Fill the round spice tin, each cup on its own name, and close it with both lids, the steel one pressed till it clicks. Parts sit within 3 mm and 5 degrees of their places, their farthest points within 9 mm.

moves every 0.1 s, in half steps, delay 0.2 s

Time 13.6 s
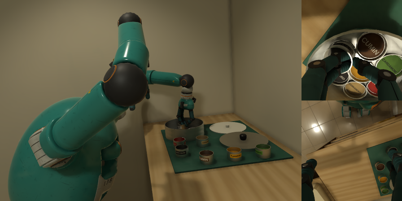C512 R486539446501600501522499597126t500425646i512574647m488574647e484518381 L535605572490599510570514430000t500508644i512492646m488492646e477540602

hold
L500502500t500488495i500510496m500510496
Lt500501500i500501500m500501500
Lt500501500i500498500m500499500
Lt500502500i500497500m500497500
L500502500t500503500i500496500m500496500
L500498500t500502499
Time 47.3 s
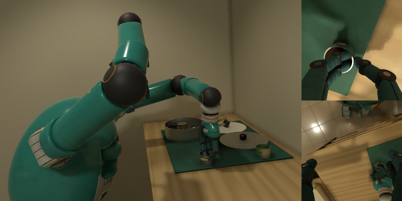C512 R486539446501600501522499597126t500425646i512574647m488574647e484518381 L546606474496599514531514406002t500511647i512492648m488491648e530547537

Lt500474484i500520489m500520489
L500498500
L500486500i500520490m500520490e497486501
L500468500
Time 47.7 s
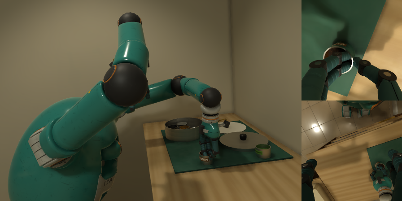C512 R486539446501600501522499597126t500425646i512574647m488574647e484518381 L546606474496599514531514406000t500509645i512493646m488492646e530547537

L500444500500506500500
L500426504500510500500
L501426529500512500500
L500438557500512500500
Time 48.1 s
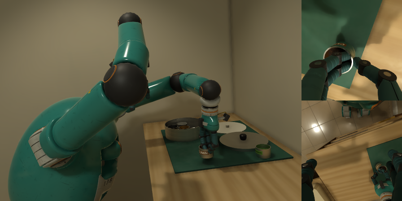C512 R486539446501600501522499597126t500425646i512574647m488574647e484518381 L546597474496599514528514405000t500509645i512493646m488492646e529543537

L500464580500512500500
L498488595500512500500
L497498599500512500500
L498500598502512501500e465496584
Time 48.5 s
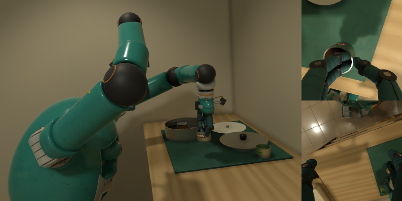C512 R486539446501600501522499597126t500425646i512574647m488574647e484518381 L546587487498599514519514403000t500509645i512493646m488492646e526538547

L500502599502512501500
L500500599500512500500
L499500600500512500500
L499500600502512501500
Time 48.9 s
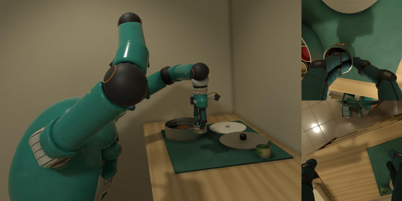C512 R486539446501600501522499597126t500425646i512574647m488574647e484518381 L545587509499599514510514401000t500509645i512493646m488492646e518538567

L498500598502512501500
L498500598501514498500
L500500599501512498500
L500500599502512501500
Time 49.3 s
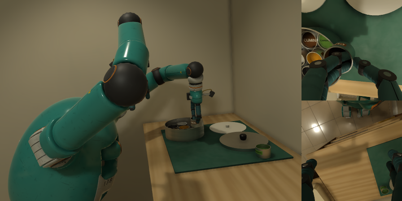C512 R486539446501600501522499597126t500425646i512574647m488574647e484518381 L545587532500599514500514401000t500509645i512493646m488492646e506539583

L500500599502512501500
L499500596501512498500
L499500577501512498500
L499500556502512501500
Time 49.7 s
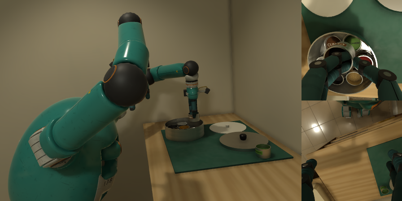C512 R486539446501600501522499597126t500425646i512574647m488574647e484518381 L544587554501599514491514401000t500509645i512493646m488492646e492540595

L501500529
hold
hold
hold
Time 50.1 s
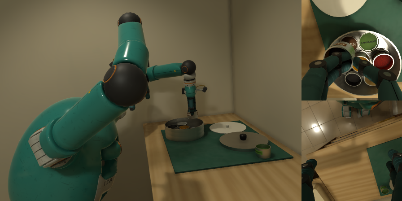C512 R486539446501600501523499597126t500425646i512574647m488574647e484518381 L544587564502599514485514402000t500509645i512493646m488492646e484539599

L500518500
L500538500
L500554500
L500560500
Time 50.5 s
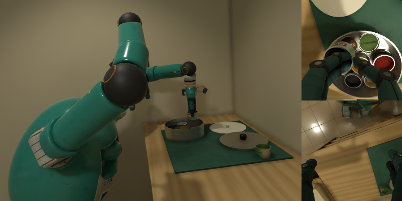C512 R486539446501600501522499597126t500425646i512574647m488574647e484518381 L544590564502599514485514402000t500509645i512493646m488492646e484540599

L500552500
L500538500
L500528500
L498522499
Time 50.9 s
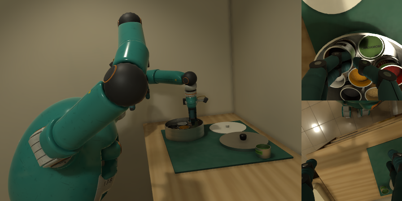C512 R486539446501600501522499597126t500425646i512574647m488574647e484518381 L544601564502599514485515402000t500509645i512493646m488492646e484541600

L498514499498502499500
hold
L500500500500500500500
hold
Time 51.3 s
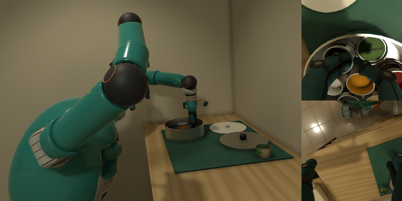C512 R486539446501600501522499597126t500425646i512574647m488574647e484518381 L544605564502599514484514402000t500509645i512493646m488492646e484541600

Lt500481490i500516492m500516492
L500502500t500493497i500506498m500506498
Lt500501500i500499500m500499500
Lt500502500i500498500m500498500
Lt500503500i500497500m500496500
L500502500t500503500i500496500m500496500
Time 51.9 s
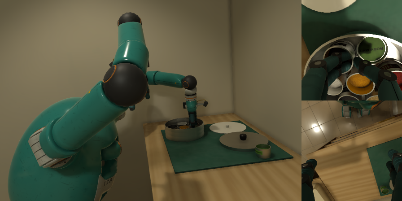C512 R486539446501600501522499597126t500425646i512574647m488574647e484518381 L544605564502599514484514402001t500510645i512492646m488492646e484541600

L500498500i500496500m500496500
L500490500i500496500m500496500
L500478500t500502499i500495500m500496500
L501458498498504499500t500502500
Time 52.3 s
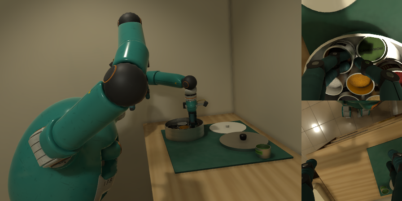C512 R486539446501600501522499597126t500425646i512574647m488574647e484518381 L544605564502599514484514402007t500513645i512489646m488488646e484541600

L505442491496510500500t500503500
L524450461496512500500
L544470429496512500500e563498466
L553488410496512500500
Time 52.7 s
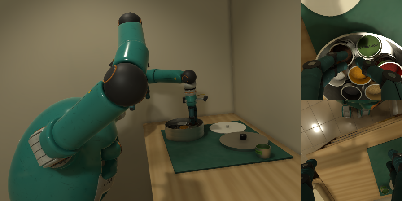C512 R486539446501600501522499597126t500425646i512574647m488574647e484518381 L545597563503599512481513403014t500515645i512484646m488485646e483540600

L555496407497514498500
L553502410497514498500
L553500410495512497500
L554500409494512499500
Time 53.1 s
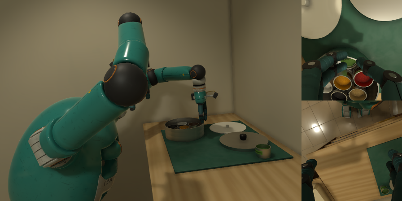C512 R486539446501600501523499597126t500425646i512574647m488574647e484518381 L556593545505600509471510405015t500517645i512484646m488484646e499541590

L554500409496512500500
L554500409497512498500
L552500408495512497500e550504423
L554500409495512497500e544498417
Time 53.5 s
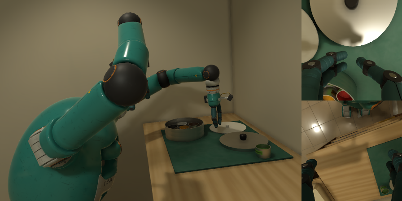C512 R486539446501600501522499597126t500425646i512574647m488574647e484518381 L568593525506600505463507408015t500517645i512484646m488484646e514543576

L554500409495512497500
L554500409495512497500
L554500409495514497500
L553502410497514498500
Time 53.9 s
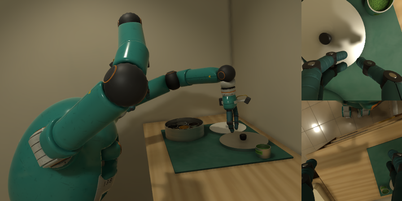C512 R486539446501600501523499597126t500425646i512574647m488574647e484518382 L580593504507600501454504411015t500517645i512484646m488484646e524544557

L554500413497512498500
L544500429495512497500
L530500451495510497500
L516500477497506498500
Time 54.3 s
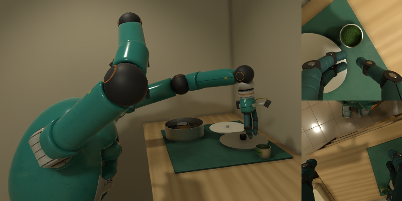C512 R486539446501600501522499597126t500425646i512574647m488574647e484518382 L592593484507600497445501416015t500517645i512484646m488484646e530546532

hold
hold
L502500501
hold
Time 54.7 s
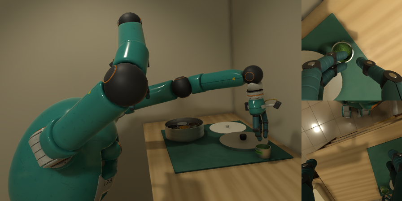C512 R486539446501600501522499597126t500425646i512574647m488574647e484518381 L596593477508599494441500419015t500517645i512484646m488484646e530547522

L500500500
L500504500
L498522499
L499542497
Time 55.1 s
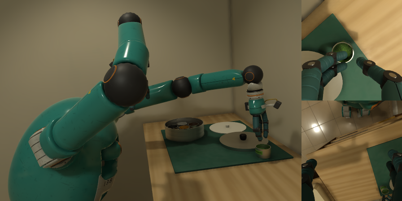C512 R486539446501600501522499597126t500425646i512574647m488574647e484518381 L596593477508599494441500419015t500517645i512484646m488484646e530547522

L501552498
L499550497t500497500i500503500m500503500
L498538499t500496500i500504500m500504500
L500522500t500496500
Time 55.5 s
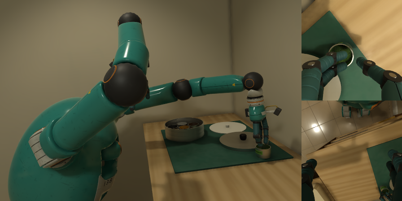C512 R486539446501600501522499597126t500425646i512574647m488574647e484518381 L596600477508599494441500419015t500517645i512484646m488484646e531550523

L500510500t500496500i500504500m500504500
Lt500496500i500504500m500503500
Lt500496500i500504500m500503501
Lt500498500i500504500m500498501
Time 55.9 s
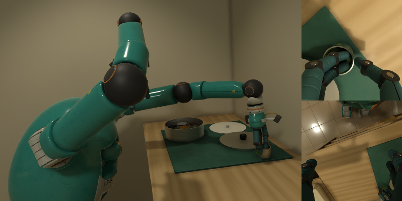C512 R486539446501600501522499597126t500425646i512574647m488574647e484518381 L596606477508599494441500419007t500513645i512488646m488489646e531553525

Lt500501500i500504500
Lt500495498i500503499m500503499
Lt500485493i500510495m500511496
L501500498t500476486i500517491m500518492
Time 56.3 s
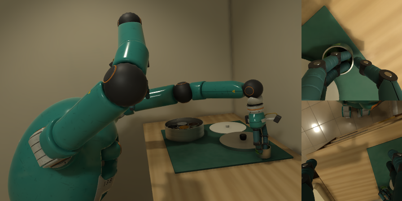C512 R486539446501600501522499597126t500425646i512574647m488574647e484518381 L596606477508599494441500419004t500512646i512491647m488490646e531553525

L501486498t500474485i500518490m500519491
L500468500i500518491
L500444500500496500500t500476486i500519490
L497426505500494500500
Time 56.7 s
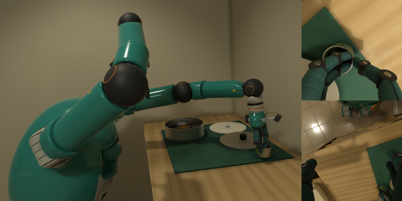C512 R486539446501600501522499597126t500425646i512574647m488574647e484518381 L596604477508599494441500419000t500508644i512492646m488492645e531553524

L480424525500492500500m500519490
L462438554500492500500
L447464578500492500500
L439488587500492500500
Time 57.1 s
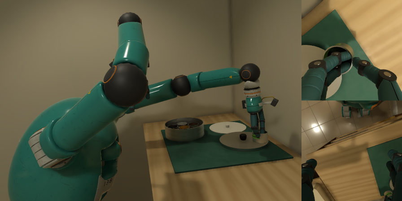C512 R486539446501600501523499597126t500425646i512574647m488574647e484518381 L593589481509599494445500416000t500508644i512492646m488492646e530546526

L435500589499494502500
L434502588501494503500
L434502591501492503500
L434502591499492502500e446492598
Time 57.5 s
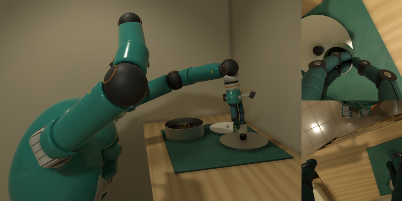C512 R486539446501600501522499597126t500425646i512574647m488574647e484518381 L580586500510599495450500414000t500508644i512492646m488492646e526543553

L435502589499492502500e438490593
L435502589501492503500e434492584
L437502590502494501500
L437500590500494500500
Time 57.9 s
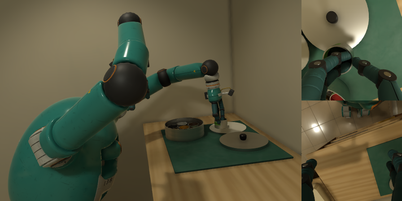C512 R486539446501600501522499597126t500425646i512574647m488574647e484518381 L565587519510599495455500411000t500508644i512492646m488492646e513541576

L435500589501492503500
L439500584501492503500
L451500568500492500500
L465500549500492500500
